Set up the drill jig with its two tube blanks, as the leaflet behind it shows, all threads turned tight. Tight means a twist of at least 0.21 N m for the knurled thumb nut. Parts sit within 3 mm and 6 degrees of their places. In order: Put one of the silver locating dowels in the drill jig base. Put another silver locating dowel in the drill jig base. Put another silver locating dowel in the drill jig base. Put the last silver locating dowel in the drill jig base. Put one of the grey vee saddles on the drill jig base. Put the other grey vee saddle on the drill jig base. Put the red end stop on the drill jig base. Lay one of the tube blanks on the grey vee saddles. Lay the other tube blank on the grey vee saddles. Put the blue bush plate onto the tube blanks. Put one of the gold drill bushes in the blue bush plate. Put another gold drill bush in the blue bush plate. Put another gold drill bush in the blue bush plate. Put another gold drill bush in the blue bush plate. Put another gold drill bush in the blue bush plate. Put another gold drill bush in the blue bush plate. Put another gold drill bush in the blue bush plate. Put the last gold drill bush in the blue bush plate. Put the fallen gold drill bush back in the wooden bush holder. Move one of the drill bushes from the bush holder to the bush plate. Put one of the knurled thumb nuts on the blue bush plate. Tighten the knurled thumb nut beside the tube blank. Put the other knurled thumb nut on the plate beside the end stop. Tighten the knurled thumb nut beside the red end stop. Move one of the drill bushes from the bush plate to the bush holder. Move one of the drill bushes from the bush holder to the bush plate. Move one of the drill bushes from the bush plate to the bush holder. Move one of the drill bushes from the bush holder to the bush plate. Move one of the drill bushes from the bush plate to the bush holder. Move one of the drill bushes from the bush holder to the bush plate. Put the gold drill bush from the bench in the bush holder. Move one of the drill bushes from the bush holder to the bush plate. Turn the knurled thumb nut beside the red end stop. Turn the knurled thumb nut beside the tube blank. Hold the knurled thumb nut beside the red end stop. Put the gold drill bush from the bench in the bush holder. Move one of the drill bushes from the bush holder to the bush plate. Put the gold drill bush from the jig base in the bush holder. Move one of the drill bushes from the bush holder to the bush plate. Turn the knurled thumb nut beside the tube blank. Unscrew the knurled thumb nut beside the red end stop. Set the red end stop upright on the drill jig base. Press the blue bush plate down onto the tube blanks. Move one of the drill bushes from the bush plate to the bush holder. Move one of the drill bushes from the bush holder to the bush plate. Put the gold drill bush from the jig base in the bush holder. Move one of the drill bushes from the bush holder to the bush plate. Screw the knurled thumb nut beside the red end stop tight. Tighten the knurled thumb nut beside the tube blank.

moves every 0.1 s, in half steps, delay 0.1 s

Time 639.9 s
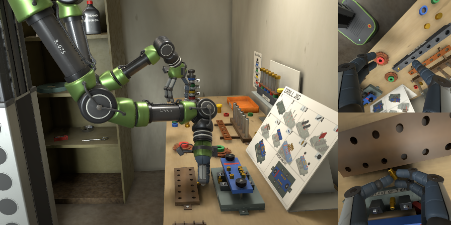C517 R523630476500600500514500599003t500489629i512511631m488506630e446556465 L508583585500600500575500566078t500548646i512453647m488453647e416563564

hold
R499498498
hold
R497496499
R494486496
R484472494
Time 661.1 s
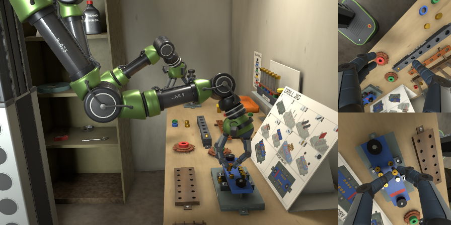C517 R543608467483598490405486529015t500489645i512513647m488531647e451554460 L508583585500600500575500566078t500548646i512453647m488453647e416563564

hold
hold
hold
R498510501499500498500
R498520501
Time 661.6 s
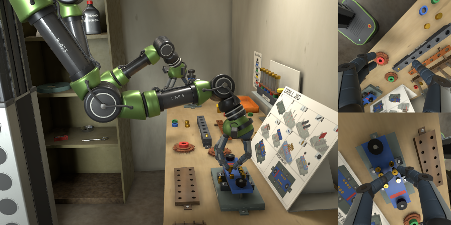C517 R544609466483598488405487528015t500489645i512513647m488531647e451554461 L508584585500600500575500566078t500548646i512453647m488453647e416563564

R500522500
R502514499501500497500
R500506500500500491500
R496502500498500486500
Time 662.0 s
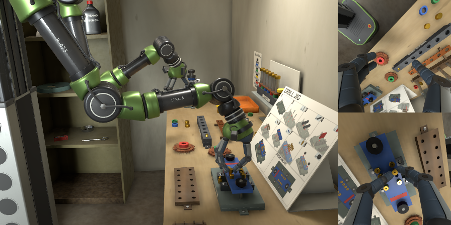C517 R544612467484598488405488528015t500489645i512513647m488531647e451554461 L508583585500600500575500566078t500548646i512453647m488453647e416563564

R492502502496500482500
R492502502496500482500
hold
hold
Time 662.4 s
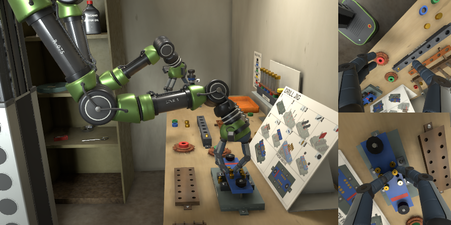C517 R544612467491599486404495528015t500489645i512513647m488531647e447556460 L508583585500600500575500566078t500548646i512453647m488453647e416563564

R497500499
R497500499
hold
hold
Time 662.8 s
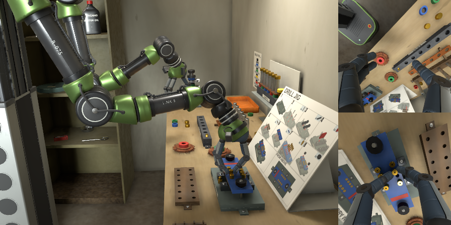C517 R544613467494599486404498528015t500489645i512513647m488531647e445556460 L508584585500600500575500566078t500548646i512453647m488453647e416563564

Rt500496500i500503500m500502500
Rt500497499
Rt500497499
Rt500498500i500503499
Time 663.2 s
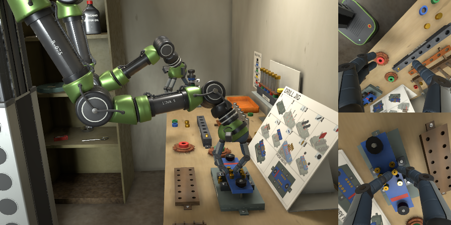C517 R543613467494599486404498528019t500487645i512514647m488532647e445556460 L508583585500600500575500566078t500548646i512453647m488453647e416563564

hold
Rt500499501i500503500
Ri500503500
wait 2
R497486499
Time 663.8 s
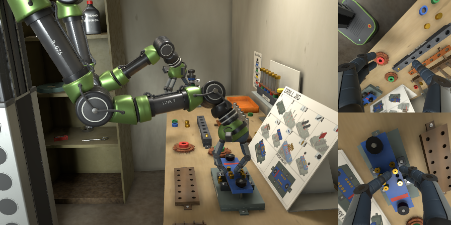C517 R543613467494599486404498528024t500484645i512519646m488532647e445556460 L508583585500600500575500566078t500548646i512453647m488453647e416563564

R497472499
R497460499
R497458499
R497466499
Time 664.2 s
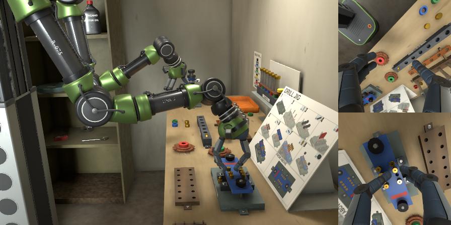C517 R543610467494599486404498528024t500484645i512519646m488532647e445556460 L508583585500600500575500566078t500548646i512453647m488453647e416563564

hold
hold
hold
hold
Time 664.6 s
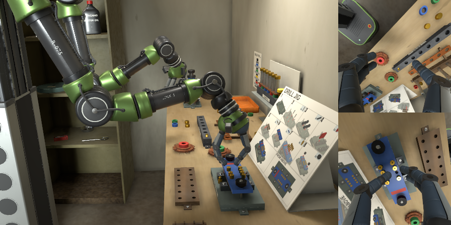C517 R543606467494599486404498528024t500484645i512519646m488532647e445556460 L508583585500600500575500566078t500548646i512453647m488453647e416563564

R496486502509510496500t500490500i500505500m500492500
R491472504519522493500t500482500i500514500m500501500
R477464513531538486500t500475500i500521500m500510500
R461464525542552480500t500474500i500525500m500521500
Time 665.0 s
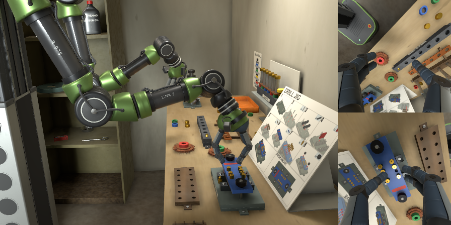C517 R543604467495600491406499534040t500472646i512528647m488530647e445556460 L508584585500600500575500566078t500548646i512453647m488453647e416563564

R446480536547560473500t500473500i500527500m500525500
R439500544547564469500
R439522544545564463500
R444540542543564460500
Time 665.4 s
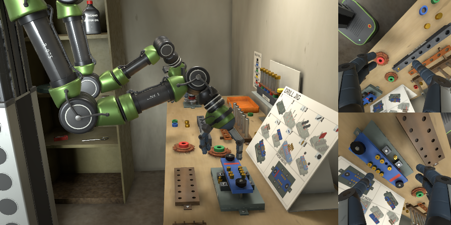C517 R536601473510598514421500561096t500443646i512556647m488556647e435560458 L508583584500600500575500566078t500548646i512453647m488453647e416563564

R452554534538562458500m500502500
R462562527533560458500
R472560520528554460500
R481556511523546465500
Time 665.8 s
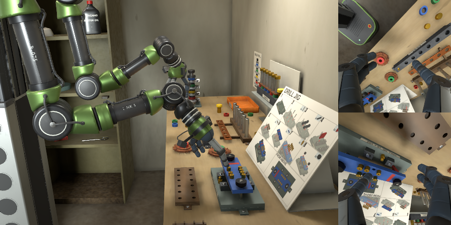C517 R530609479538589524445501584100t500441646i512558647m488558647e418563454 L508583585500600500575500566078t500548646i512453647m488453647e416563564

R488544508516534473500
R493536503510524480500
R496522502
hold
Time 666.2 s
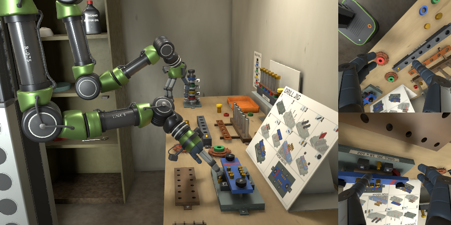C517 R528616480555581523462500592100t500441646i512558647m488558647e411563452 L508583584500600500575500566078t500548646i512453647m488453647e416563564

hold
hold
hold
R503508501
R506516504
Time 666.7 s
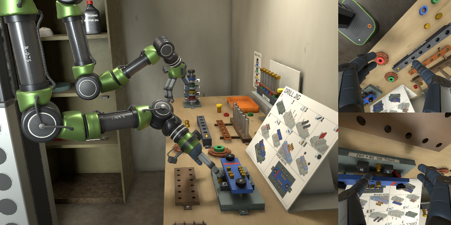C517 R528617480556580522463500593100t500441646i512558647m488558647e411563452 L508583584500600500575500566078t500548646i512453647m488453647e416563564

R510522506
R511522508
R511522508
R511518508
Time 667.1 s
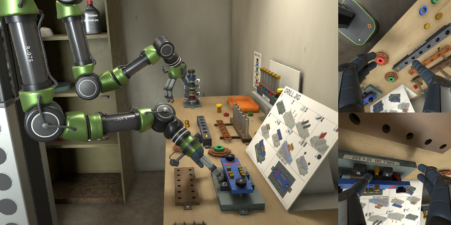C517 R530620481556580522463500593100t500441646i512558647m488558647e412563453 L508583585500600500575500566078t500548646i512453647m488453647e416563564

R510516506
R507514506
R504512505
R504510503
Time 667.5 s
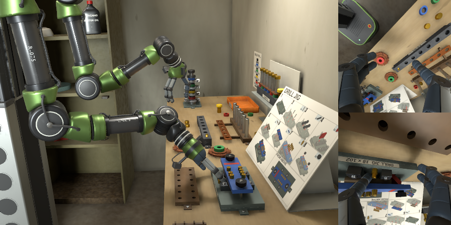C517 R532623482556580522463500593100t500441646i512558647m488558647e415563454 L508583585500600500575500566078t500548646i512453647m488453647e416563564

hold
R498502501
R496500502
R493498503
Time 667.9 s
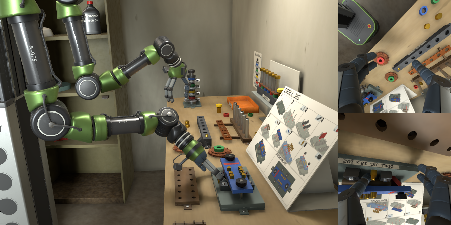C517 R532624483556580522463500593100t500441646i512558647m488558647e416563454 L508583585500600500575500566078t500548646i512453647m488453647e416563564

R491498504
R489498505
R489498505
R490498507
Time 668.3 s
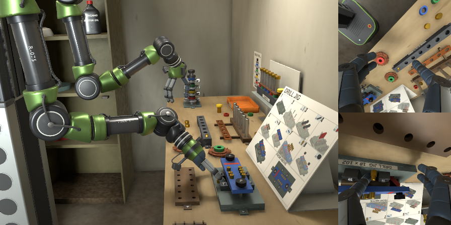C517 R531624483556580522463500593100t500441646i512558647m488558647e415563454 L508583585500600500575500566078t500548646i512453647m488453647e416563564

R489500505
R491500504
R493500503
hold
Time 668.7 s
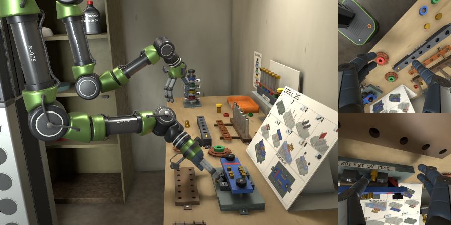C517 R530624484556580522463500593100t500441646i512558647m488558647e414563454 L508583585500600500575500566078t500548646i512453647m488453647e416563564

R497496499
R498494496
R497488493
R493484490
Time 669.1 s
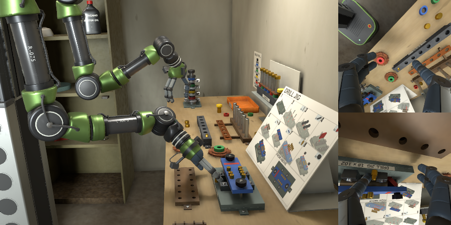C517 R530624484556580522463500593100t500441646i512558647m488558647e414563454 L508583585500600500575500566078t500548646i512453647m488453647e416563564

R488478488
R483474488
R487478491
hold
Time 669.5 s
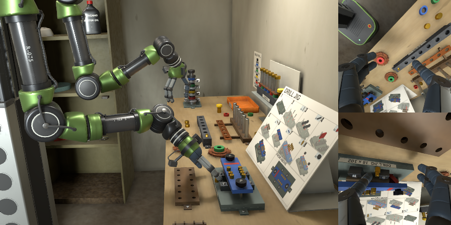C517 R528621483556580522463500593100t500441646i512558647m488558647e412563453 L508583585500600500575500566078t500548646i512453647m488453647e416563564

hold
hold
hold
R497494495496494497500t500507500i500492500m500492500
R494490487495486494500t500511500i500488500m500489500
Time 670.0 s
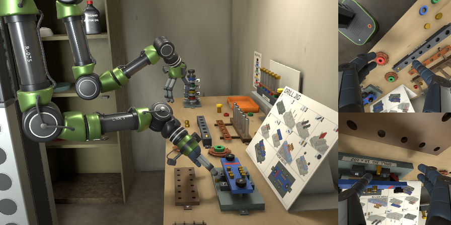C517 R528620482556580522463500593099t500441646i512557647m488558647e411563452 L508584585500600500575500566078t500548646i512453647m488453647e416563564

R494490483492480493500t500511500i500488500m500489500
R495490480491478491500t500511500i500488500m500489500
R496490482491478491500t500511500i500488500m500489500
R497492479491478491500t500511500i500488500m500488500
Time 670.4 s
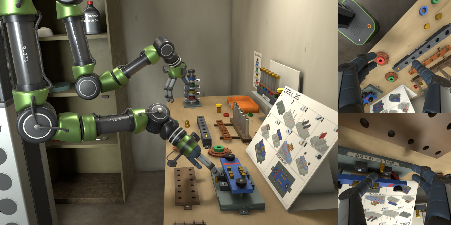C517 R527618480557579524454505589071t500455646i512543647m488544647e408563451 L508583584500600500575500566078t500548646i512453647m488453647e416563564

R498494481491478491500t500511500i500488500m500488500
R498494481491478491500t500504500i500499500m500497500
R498496481491478491500t500510498i500493499m500493499
R500494480491476491500t500504500i500496500m500496500
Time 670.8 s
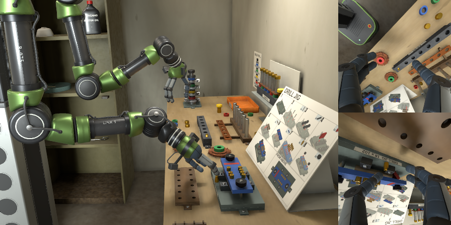C517 R527617477557577528445512582050t500466646i512533647m488534647e404563450 L508584584500600500575500566078t500548646i512453647m488453647e416563564

R500498480491476491500t500504500m500495500
R500498482491476491500t500511497i500492498m500491498
R500500482491478491500t500501500i500499500m500498500
R500500482491478491500
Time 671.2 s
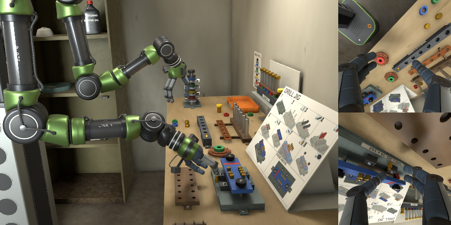C517 R527617475557576531436517575037t500473645i512527646m488527646e402563450 L508583584500600500575500566078t500548646i512453647m488453647e416563564

R503502483491478491500
R503502483490478489500
R503504483490476489500
R503504483491478491500
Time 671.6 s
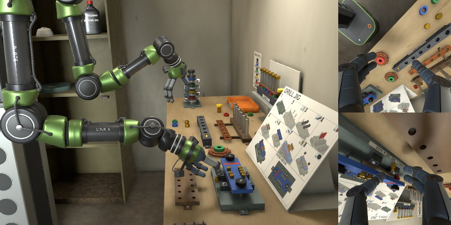C517 R528618472557575534428525565039t500471645i512527647m488527647e400562450 L508583584500600500575500566078t500548646i512453647m488453647e416563564

R503504488494484492500
hold
hold
R499498498
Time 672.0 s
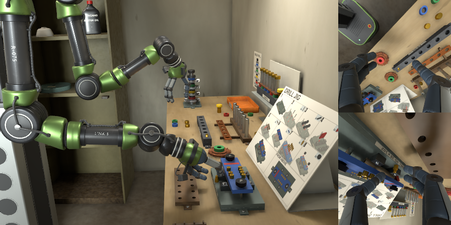C517 R528618470557574537424530558039t500471645i512527647m488527647e400562451 L508583584500600500575500566078t500548646i512453647m488453647e416563564

R497498499500500500500
hold
hold
Rt500509500m500491500
Rt500513500m500489500
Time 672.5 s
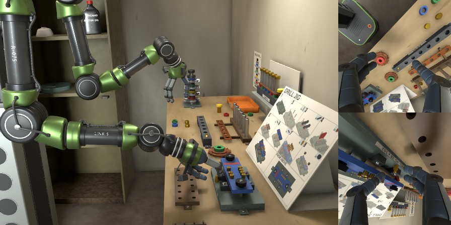C517 R528618470557574537424530558039t500471645i512527647m488527647e400562451 L508583584500600500575500566078t500548646i512453647m488453647e416563564

hold
hold
hold
hold
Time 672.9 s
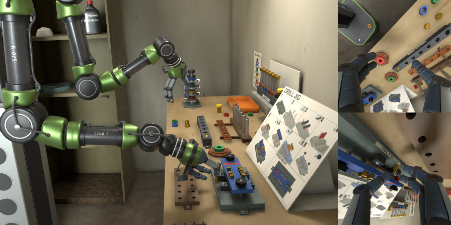C517 R528618470557574537424530558021t500484645i512527647m488517647e400562451 L508583584500600500575500566078t500548646i512453647m488453647e416563564

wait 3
R503504501
R506510504
R510514506
R511516508
R511516508
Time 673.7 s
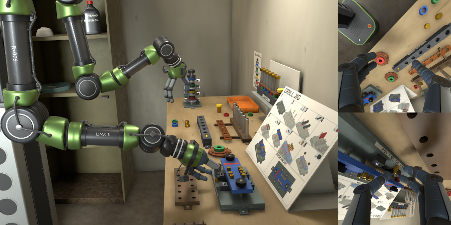C517 R529619471557574537424530558020t500484645i512527647m488516647e401563451 L508583584500600500575500566078t500548646i512453647m488453647e416563564

R511514508
R508514507
R505510506
hold
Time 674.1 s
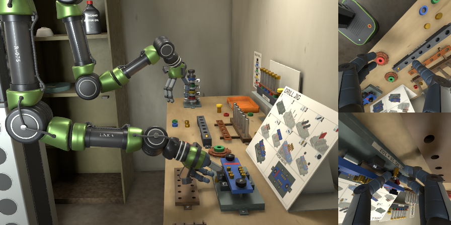C517 R531622472557574537424530558020t500484645i512527647m488516647e403563451 L508583584500600500575500566078t500548646i512453647m488453647e416563564

R501504502
hold
R500500500
hold
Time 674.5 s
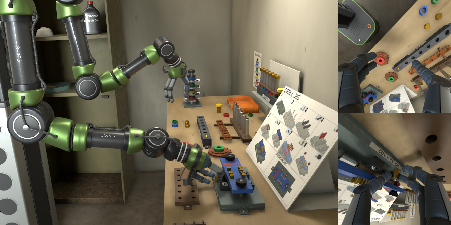C517 R532623473557574537424530558020t500484645i512527647m488516647e404563451 L508583584500600500575500566078t500548646i512453647m488453647e416563564

hold
Rt500505500m500488498
hold
hold
Rt500502500m500494498
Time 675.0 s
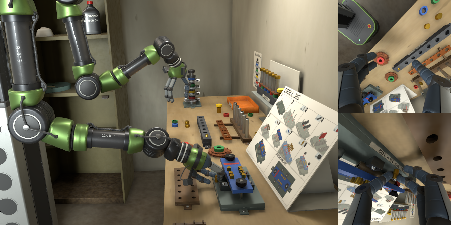C517 R532623473557574537424530558013t500488646i512527647m488509646e404563451 L508583584500600500575500566078t500548646i512453647m488453647e416563564

Rt500503500m500492497
Rt500505499m500490495
Rt500507498m500488494
Rt500508497m500486493
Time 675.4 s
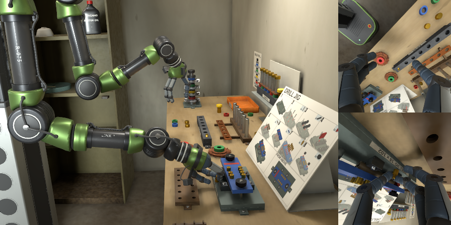C517 R532623473557574537424530558012t500488646i512527647m488506645e404563451 L508583584500600500575500566078t500548646i512453647m488453647e416563564

Rt500509496m500485492
Rt500509495m500484491
hold
hold
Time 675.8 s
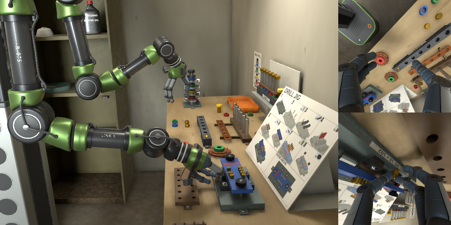C517 R532623473557574537424530558011t500489646i512527647m488506645e404563451 L508583584500600500575500566078t500548646i512453647m488453647e416563564

hold
R496494497
R494490496
R491488495t500501501m500498499
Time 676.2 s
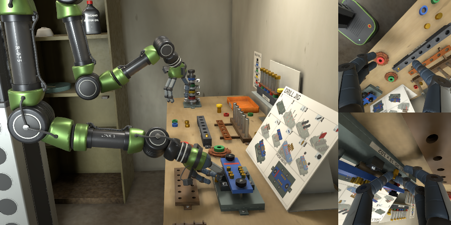C517 R532623473557574537424530558011t500489645i512527647m488506645e404563451 L508583584500600500575500566078t500548646i512453647m488453647e416563564

R491486495m500497499
R491486495t500503501m500495499
R491486495t500505500m500493498
Rt500506498m500491496
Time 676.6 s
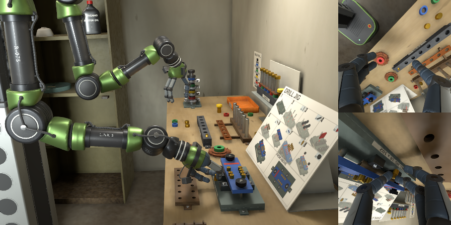C517 R531621472557574537424530558012t500487647i512527647m488507645e403563451 L508583584500600500575500566078t500548646i512453647m488453647e416563564

R495494498t500507496m500489495
hold
hold
Rt500501499m500497498
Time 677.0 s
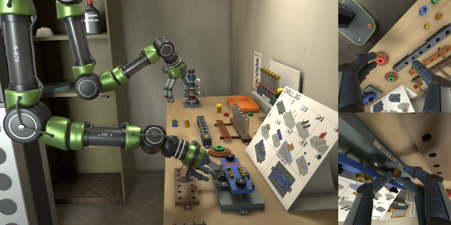C517 R530620471557574537424530558011t500489646i512527647m488506646e402563451 L508583584500600500575500566078t500548646i512453647m488453647e416563564

Rm500495496
R496498500498500501500t500503498m500493495
R481492493496502506500t500505498m500492494
R467486487492504515500t500506498m500491495
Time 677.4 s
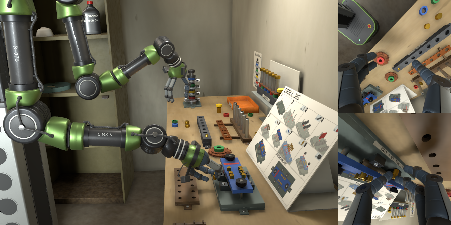C517 R530620471557574536424530558012t500487646i512527647m488506644e402563451 L508583584500600500575500566078t500548646i512453647m488453647e416563564

R454480477482510533500t500508498m500489495
R450480473474516552500
R445480468467520566500
R446482466465522576500
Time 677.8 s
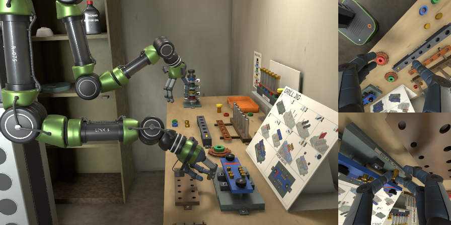C517 R526618469550581531423526558011t500489646i512527647m488506644e400562451 L508583584500600500575500566078t500548646i512453647m488453647e416563564

R445486462467522580500
R445488459469522583500
R446494457472522586500
R448498456474522585500
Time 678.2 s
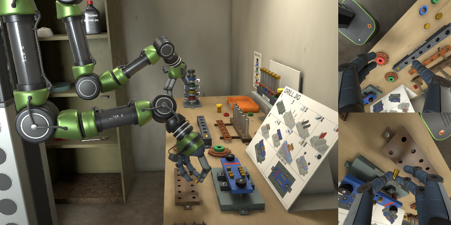C517 R516617462513599509424504565011t500489646i512527647m488506644e410563452 L508584584500600500575500566078t500548646i512453647m488453647e416563564

R452506454476522584500
R455514457478522581500
R466522465484520574500
R475528474488518563500
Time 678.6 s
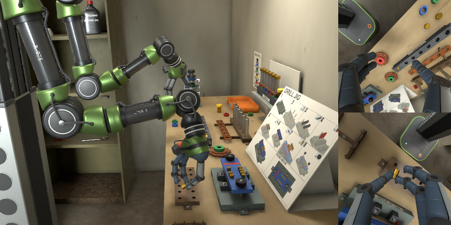C517 R507618456469595498436481574011t500489646i512527647m488506644e428562455 L508583584500600500575500566078t500548646i512453647m488453647e416563564

R486530484493512545500
R491528491494508529500
R496520495
hold
